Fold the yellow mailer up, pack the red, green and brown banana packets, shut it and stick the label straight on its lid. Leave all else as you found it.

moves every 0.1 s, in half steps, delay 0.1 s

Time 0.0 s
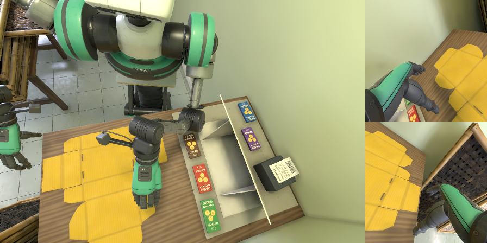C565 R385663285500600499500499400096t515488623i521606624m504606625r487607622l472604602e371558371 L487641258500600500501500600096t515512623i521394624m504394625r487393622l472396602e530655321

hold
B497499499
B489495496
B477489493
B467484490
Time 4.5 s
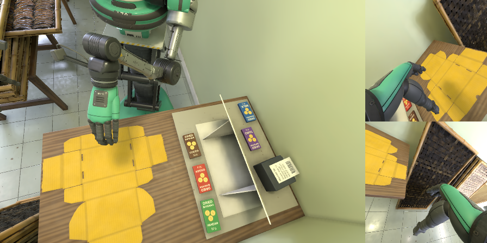C565 R355650331510599495480497402096t515488623i521606624m504606625r487607622l472604602e333575436 L458622299500600500510500600096t515512623i521394624m504394625r487393622l472396602e501635364

R535558448496506486500
R557558439498502487500
R574556432497498490500e511578425
R590548427497494497500e518558411
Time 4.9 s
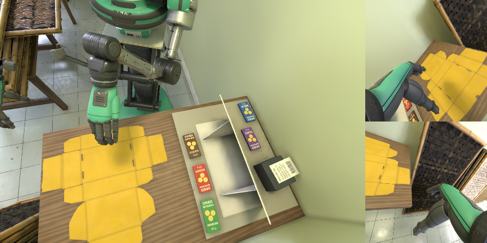C565 R364662319520598492476497403096t515488623i521606624m504606625r487607622l472604602e332595427 L458622299500600500510500600096t515512623i521394624m504394625r487393622l472396602e502635364

R600532424494490504500e525540401
R603524427495486509500e534530400
R598512430493484514500e540514402
R589502437492484518500e542500407
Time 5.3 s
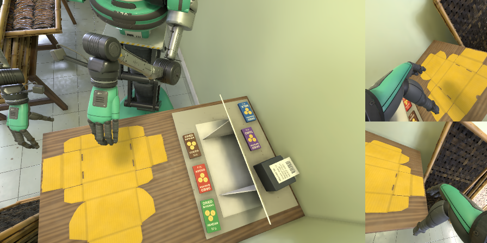C565 R385670303518598491485494401096t515488623i521606624m504606625r487607622l472604602e337605406 L458622299500600500510500600096t515512623i521394624m504394625r487393622l472396602e501635364

R576494446489484520500e540488419
R562488454489486520500e538482433
R547486461490490518500e533480446
R533488471491492514500e526484462
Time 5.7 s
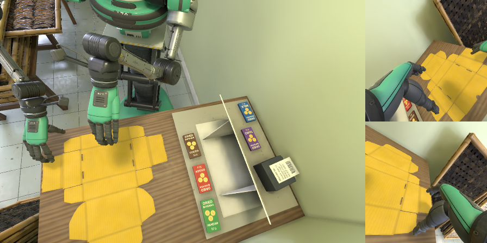C565 R400669291505599486497486401096t515488623i521606624m504606625r487607622l472604602e346603388 L458622299500600500510500600096t515512623i521394624m504394625r487393622l472396602e501635364

R518492483495496509500e516490478
R507494492e508494490
hold
hold
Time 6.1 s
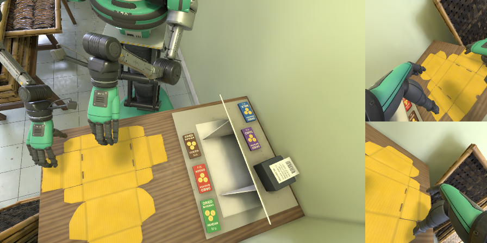C565 R403667288500599483501483401096t515488623i521606624m504606625r487607622l472604602e350600383 L458622299500600500510500600096t515512623i521394624m504394625r487393622l472396602e501635364

hold
R502500501500498500500
L506506502498502499500
L530532504496506501500e557524511
L555558506491510501500e609538520
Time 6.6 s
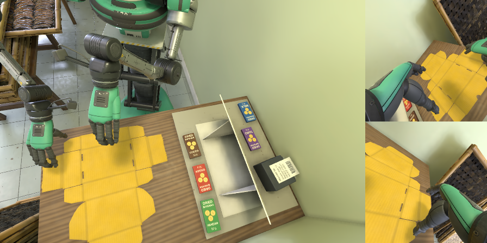C565 R403667288500599483502483401096t515488623i521606624m504606625r487607622l472604602e350600383 L459623299500600499511501599096t515512623i521394624m504394625r487393622l472396602e502636365

L570572507490514503500e627538535
R502498501 L571574509492514504500e609540552
L568572511490514503500
L564572509491514501500
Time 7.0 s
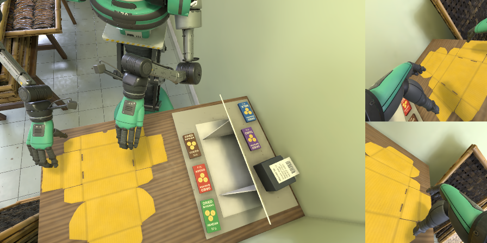C565 R404667288500599483502483401096t515488623i521606624m504606625r487607622l472604602e350600383 L473638300498600493520508598096t515512623i521394624m504394625r487393622l472396602e525644372

L565572507491514501500
L567572508491514501500
L569574509491514501500
L561566506493512502500
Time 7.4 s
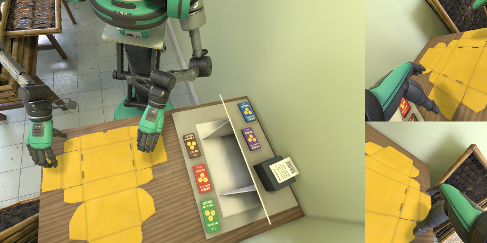C565 R403667288500599483502483401096t515488623i521606624m504606625r487607622l472604602e350600383 L485652302496599487529514595096t515512623i521394624m504394625r487393622l472396602e541650388

L537540504495506502500
L512512502
hold
hold
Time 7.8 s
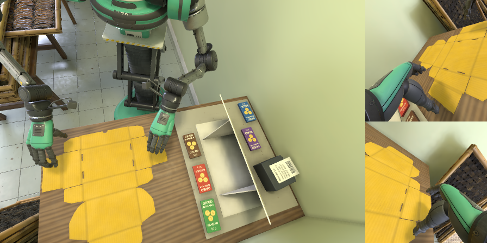C565 R403667288500599483502483401096t515488623i521606624m504606625r487607622l472604602e350600383 L494661302493598483534518592096t515512623i521394624m504394625r487393622l472396602e548651398

Rt501500500i500501500
Rt520512503i501507497m500504500r500501500
Rt550542495i502517492m500514497r499509497l499502499
Rt559572477i504532479m500534488r498516493l495508495
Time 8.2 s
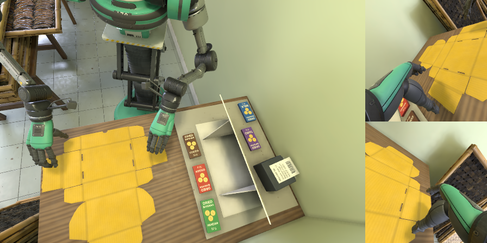C565 R403667288500599483502483401096t526493625i521608623m504609625r487607622l472604602e350600383 L494661302494598483534518592096t515512623i521394624m504394625r487393622l472396602e548651398

Rt535589458i505530478m500534485r496530483l491514489
Rt495579455m501529482l490515486
Ri502509491r497520484l493510490
Rt481522487i501505494m500509491r498509490l497505494
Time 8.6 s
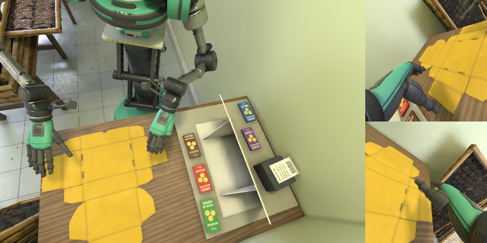C565 R403667288500599483502483401037t571590582i526638604m504648608r484637606l463618591e350600383 L494661302494598483534518592096t515512623i521394624m504394625r487393622l472396602e548651398

Rt491507496r499505494
Rt495503499i500504496r500502497l499502497 Lt501500500i500499500
Rr500501499 Lt520488503i501493497m500496500r500499500
Ri500501499 Lt550458495i502483492m500486497r499491497l499498499
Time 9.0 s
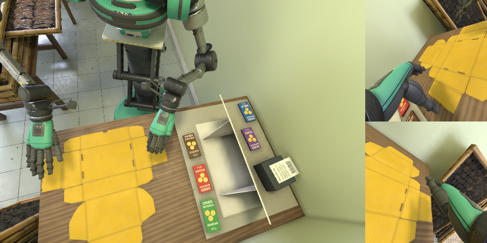C565 R403667288500599483502483401028t556603575i526640601m504653602r482644598l461620589e350600383 L494661302494598483534518592096t516512623i521394624m504394625r487393622l472396602e548651398

Ri500501498 Lt559428477i504468479m500466488r498484494l495492495
Ri500502497 Lt535411458i505470478m500466485r496470483l491486489
Lt495421455m500471482l490485486
Lt478451471i502491491r497485488l493490490
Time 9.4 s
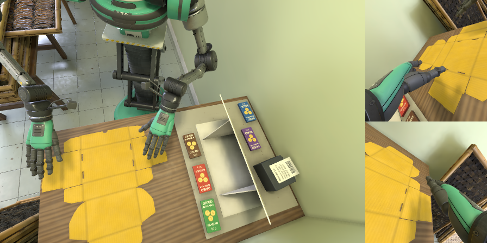C565 R403667288500599483502483401028t556604575i526640601m504654602r482645597l461620589e350600383 L494661302494598483534518592054t580431595i525365606m504359613r485369611l466386595e548651398

Lt482479488m501492492r499495495l496494493
Lt492496500i501500500m501508507r499500500l499498497
Lt494507510i502512509m500553523r502531517l501511508
Lt489515516i502521515m500599501r505583509l507551518
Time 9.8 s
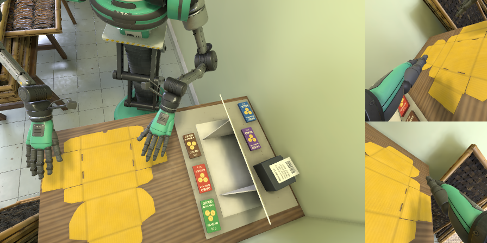C565 R403667288500599483502483401028t556604575i526640601m504654602r482645597l461620589e350600383 L494661302494598483534518592026t558399577i527362604m505354609r483361604l461379588e548651398

Lt480520515i502519513m501597453r507599467l515580492
Lt479516509i501513507m502558442r505568441l515568462
Ll513533453
Lt495503501i501502500l506505473
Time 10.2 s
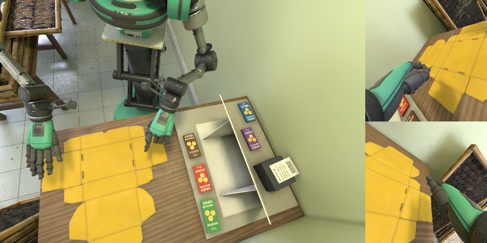C565 R403667288500599483502483401028t556604575i526640601m504654602r482645597l461620589e350600383 L494661302494598483534518592000t536418594i528388622m506460573r490464572l477462574e548651398

Lt499503501i500500499m500500494l501500492
R500504494 L504506495t500502501i500500499m500499495r500499496l500500495
R499528472 L519530475t500502500i500497498
R498554449 L534554457i501496498l500500498
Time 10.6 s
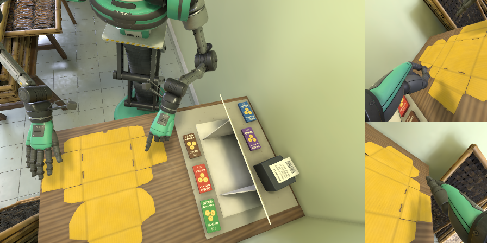C565 R403668287500599483502483402028t556604575i526640601m504654602r482645597l461620589e350601382 L494662301494598483534518592000t533422595i528394624m505460565r490463560l478463556e548651398

R498568438 L539570448t500500499i501496498l500500499
R497572442 L537574453
R496576456e550534471 L528580467
R495578471e548536476 L519580481
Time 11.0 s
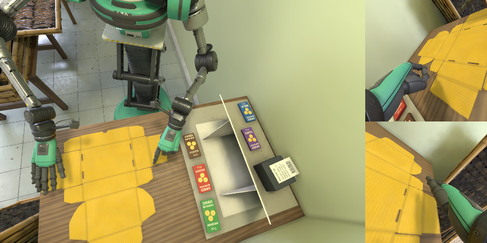C565 R402683275500599484502484401028t556604575i526640601m504654602r482645597l461620589e359607375 L502677291494598484534518593000t533422594i528394624m505460564r490463559l478463554e548650397

R496568486e536536487 L509568492
R498554495e525532496 L504550499
R499536497e517522499 L502534501
R501522498e511512499 L500520500
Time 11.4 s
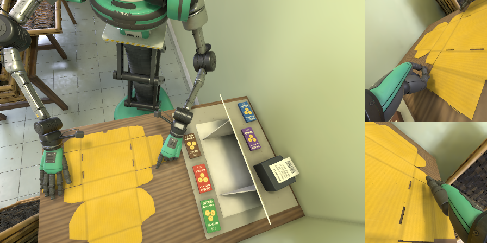C565 R402696272500599483502483401028t556604575i526640601m504654602r482645597l461620589e367614372 L504690290494598483534518592000t533422594i528394624m505460564r490463559l478463554e547652398

R500510500e504506499 L498508499
Re502502501 L499504502
Ri501503496 Li500496497
Li501496497
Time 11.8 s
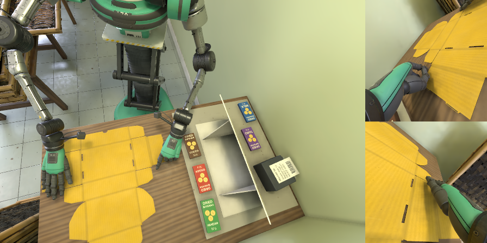C565 R402698272500599483502483402028t556604575i526641601m504654602r482645597l461620589e369616372 L504692290494598483533519592000t533422594i528393624m505460564r490463559l478463554e546652399

R500502500 Li501496497
R500504500 Li501496496
R500508500
Li501495495
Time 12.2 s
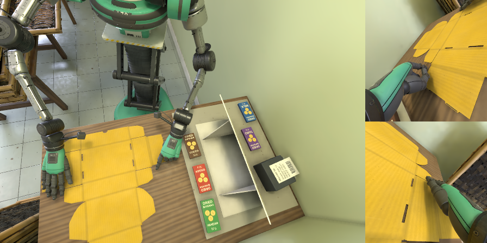C565 R402699272500598483502483402029t556604575i526641600m504654601r482645597l461620589e369616372 L504692290494598483533518592000t533422594i529391622m505460564r490463559l478463554e546652399

R500504500i500502496 Li501497497
R500504500500500500500i500502496m500499501 Li500500501
R500502500i500502496m500499502
Ri501502496 Li499503503
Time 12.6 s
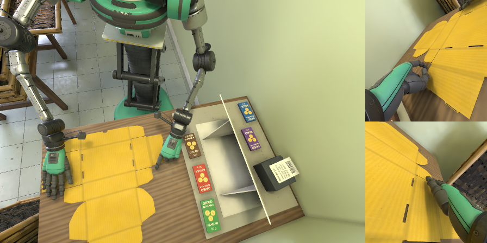C565 R402699272500598481502481402029t555604575i526642599m504654601r482645597l461620589e369617372 L504692290494598483534518592000t533422594i529388620m505460564r490463559l478463554e546652399

Ri501502495m501498502
Rm501497503 L500504500
L500508500
Ri499500500m500498502 Li500499499
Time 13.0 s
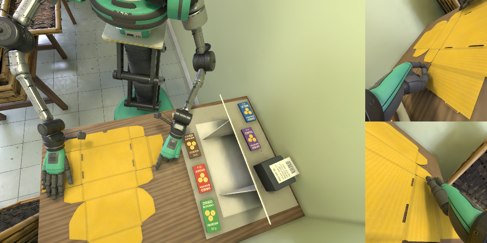C565 R402699272500598482501482402030t555604575i527644595m505654601r482645597l461620589e369617372 L504693289494598483533518592000t533422594i529390622m505460564r490463559l478463554e546652399

Ri500500502
R500502500
L501504498i500502501
Ri500499501m500497503
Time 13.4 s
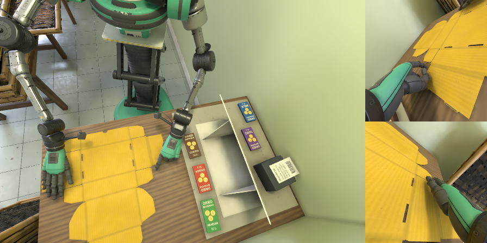C565 R402699272500598482501482402030t555604575i527644596m504654601r482645597l461620589e369617372 L504693290494598482533519592000t533422594i529388620m505460564r490463559l478463554e546652399

L500502500i500503501
R499502502 L497502501
R497502509m500497504 L488502504i500503501
R494504517 L476502509
R491504520 L471502516503498499500
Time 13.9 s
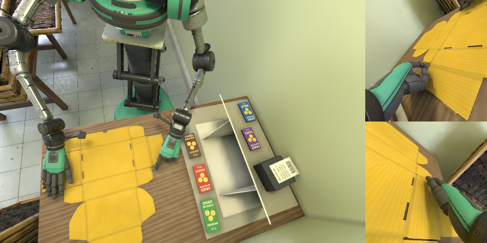C565 R401700273500598482502482402030t555604575i527643597m505654601r482645597l461620589e368617372 L503693290493598482533519592000t533422594i528389621m505460564r490463559l478463554e546652399

R486504523 L471502522i501503501
R483504524503498499500m499495505 L470502532501498498500
R478504526503496499500 L471502541500496500500
R473504531502494501500 L467502552502494501500i501503501
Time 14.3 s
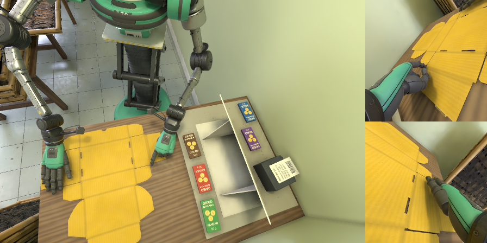C565 R399700277501598482503481402030t555604575i527643597m505655600r482645597l461620589e364617376 L497693295494598482531519593000t533422594i528390621m505460564r490463559l478463554e543654402

R469504536502494501500m499495506 L463502559503494499500
R468504538503494499500m499495506 L460502560503494499500
R468504538503494499500 L460502560502494501500
R466504537504494499500m499494506 L462502561502494501500
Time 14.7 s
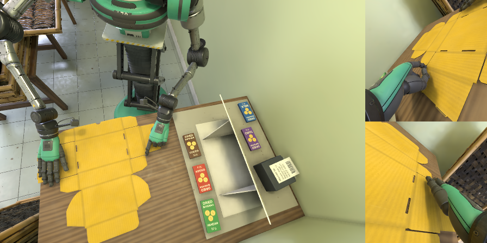C565 R393700284502598481507481402030t555604575i527643597m505654601r482645597l461620589e356616382 L490693307495598482527519595000t533422594i529390621m505460564r490463559l478463554e540657411

R466504537504492501500 L462502561501494498500i501503502
R468504538502492501500m498494506 L462502561501494498500
R468504538503494499500m498494506 L460502560503494499500
R469504536504494499500m498494507e476480521 L460502560502494501500i501502501
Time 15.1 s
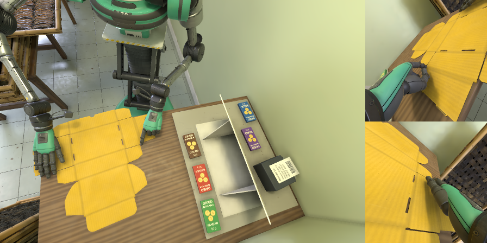C565 R386700292502598481513481403029t555604575i527643597m504653601r482645597l461620589e350614388 L483693319496598481522519596000t533422594i529389622m505460564r490463559l478463554e535659422

R471506535504494499500m499494507e479480518 L463504559502494501500
R475506530502496501500e483486519 L469504548503494499500
R478506526502496501500e485488518 L475502536503496499500
R482506521e489490513 L482502528i500503501e494498517
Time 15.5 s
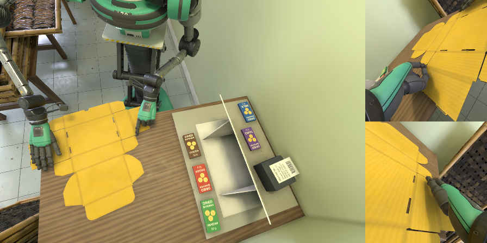C565 R381699298503598481517481403029t555604575i527643597m504653602r482645597l461620589e345611393 L476693330497598482517519597000t533422594i529388621m505460564r490463559l478463554e529660432

R491502520504498499500e491494514 L487500519500500500500e511498506
R519490525498500499500e488502521 L504488493495508502500i500503500
R548480533492500497500m500495505e489512532 L519478469489518507500i500502500
R567482544486500497500m501497503e490524541 L530482455484526509500i500501500
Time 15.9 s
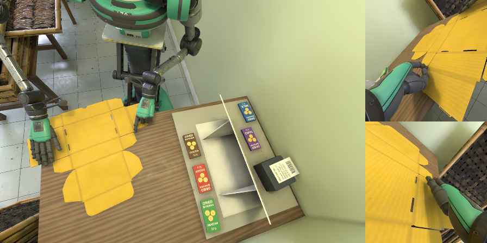C565 R382698303504598479518479404027t555604575i527643597m503649607r482645597l461620589e342610398 L475691331495598479521522595000t533422594i529392622m505460564r490463559l478463554e531659434

R570488554484500497500m501503497 L532492456482530511500i500499500
R572496561482500496500m501505495 L531500458479530512500
R572496561480500495500 L529498457479530512500
R570504560479500495500m500502497 L529500457479530512500
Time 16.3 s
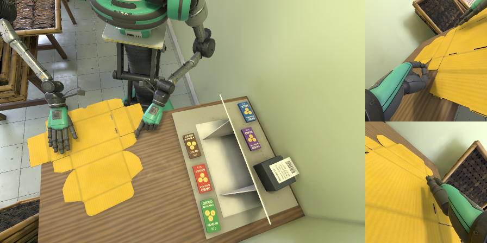C565 R397696314506595468518467407028t555604575i527643597m504652604r482645597l461620588e341616407 L481690321482593468538537585000t533422594i529391622m505460564r490463559l478463554e548654426

R570514560479500495500 L530500455479530512500
R567530559479500495500m500501499 L530500455479530512500
R557538551480500495500e525548515 L532500456481530513500
R534526531488500498500 L535500455481530513500
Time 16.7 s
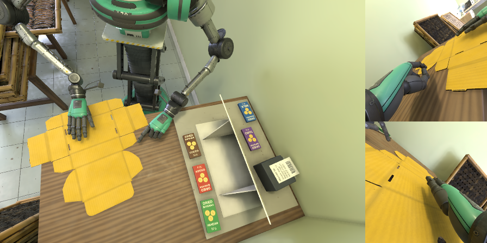C565 R412700326509588454516453413029t555604575i527643597m504654602r482645597l461620588e343626413 L486689312466585460551552568000t533422594i529391622m505460564r490463559l478463554e565642413

R512510508 L536502457482526511500e533420410
L525502475489516507500
hold
hold
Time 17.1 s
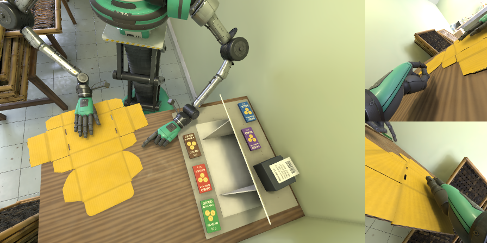C565 R415702328509587451516450415029t555604575i527643597m504654602r482645597l461621588e346629414 L491689304455578457557562554000t533422594i529391622m505460564r490463559l478463554e573627395

L497498503
hold
hold
hold
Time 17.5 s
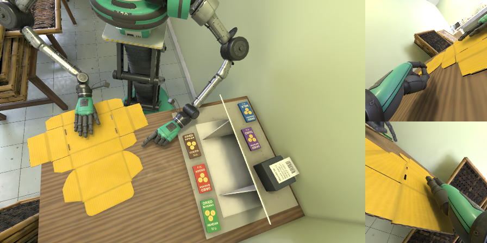C565 R415702329509587451516450415029t555604575i527643597m504654602r482645597l461621588e346629414 L491689305455578458557562554000t533422594i529391622m505460564r490463559l478463554e573626395

hold
R503508499498500499500 L496498494
R505516498 L494498487
R505520498498500499500 L496500488
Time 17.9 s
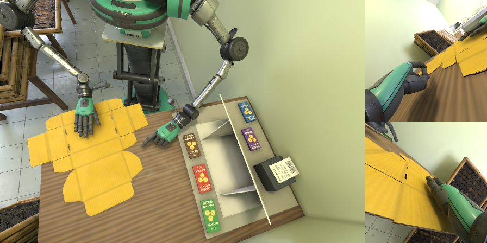C565 R415703328509586450516449415029t555604575i527643597m504654602r482645597l461621588e346630414 L491689304455578458557562554000t533422594i529391622m505460564r490463559l478463554e573627395

R504520495496502499500
R505514491486502497500
R503510491475502493500
R504510489471500492500l500502498 L500500500
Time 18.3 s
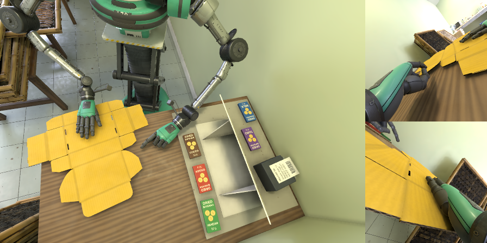C565 R416706327510582444514443419029t555604575i527643597m504654602r482645597l461621588e349633414 L490689303455578458557562554000t533422594i529391622m505460564r490463559l478463554e572627393

R505508487469500492500l499502497
R505508487469500492500t501500500
R505508485469500492500l499502497 L495500496500502500500
R505506485469500492500l500501498 L470504483497506501500
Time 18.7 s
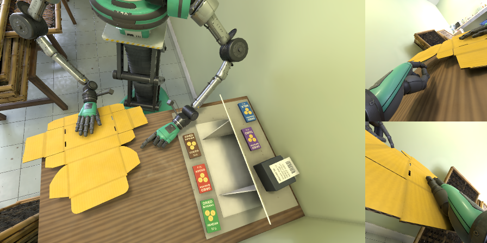C565 R417706324515566427510425434029t556604574i527643597m504654602r482645597l460622587e354639414 L490689303455578458557562554000t533422594i529391622m505460564r490463559l478463554e572627393

R505506487473500493500l500501497 L441508469496510505500
R503506491482500496500t501499500l500501497 L427510460496512507500
R502504494l500501497 L427510460496512507500
Rm500500499l500501496 L427510460496512505500
